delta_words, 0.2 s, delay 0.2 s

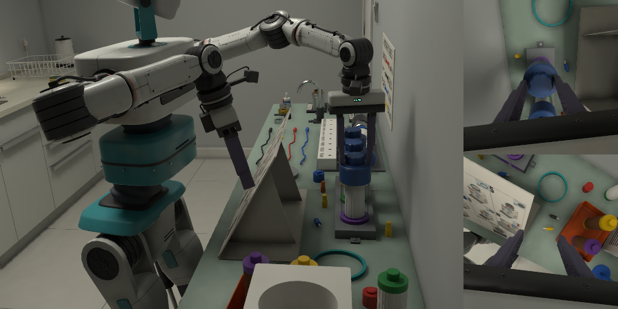R -2 405 1007, 25 97 4, 15 0 -99, 72. L 277 448 1187, 1 100 0, -100 1 9, 57. Base. Camera 1444, -2 33 94, 100 7 0

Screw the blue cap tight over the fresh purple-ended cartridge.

R right 0 L right 0 close 23 B500500500
